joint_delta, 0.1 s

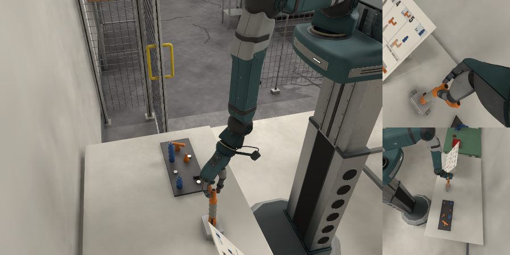R joints -25 74 104 -36 8, 504 232 962, -2 8 -100, 94 33 1, 10, tips 15 29 124, 16 63 125, 7 45 63. Torso joints 980. Camera 707 887 1740, -16 -78 -60, -98 22 -2

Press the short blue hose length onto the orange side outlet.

R500495504501500504t500496500i499505500m500500505
